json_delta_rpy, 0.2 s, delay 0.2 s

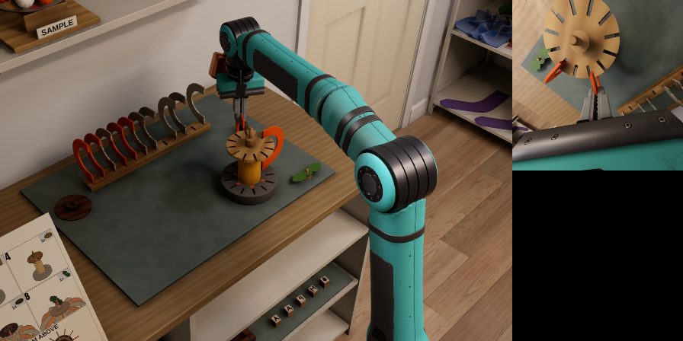R 743 -57 176, -2 1 -100, 36 93 0, 3. Base. Camera -365 741 1176, 60 -46 -65, -59 -81 3

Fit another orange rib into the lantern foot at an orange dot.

{"arm": {"grip": 0.00}}
